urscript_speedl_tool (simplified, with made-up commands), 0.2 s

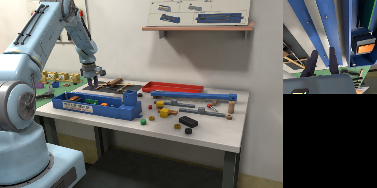R -263 386 1154, 0 100 -1, -44 0 -90, 32. Base. Camera 454, -2 35 94, 100 5 0

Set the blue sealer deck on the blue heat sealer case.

speedl(in_tool([-0.004, -0.003, 0.009, 0.01, -0.02, -0.03]), a=5)
rq_move(143)
set_base([0.000, 0.000, 0.00])
